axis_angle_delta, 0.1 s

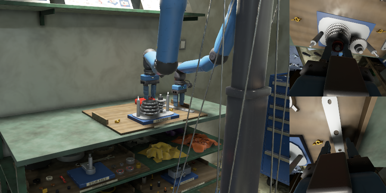R 529 -228 48, 0 1 -100, 22 -97 0, 52. L 462 48 141, 0 0 -100, 0 -100 0, 37. Base. Camera -764 935 483, 80 -56 -22, -57 -82 1

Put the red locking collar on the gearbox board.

right position: -0.1 0.0 0.1; rotation: -0.12 0.99 -0.08 0.2
left position: 0.3 0.4 2.5; rotation: 0.88 0.27 0.39 0.2; gripper: 0.0
base: 0.0 0.0 0.0
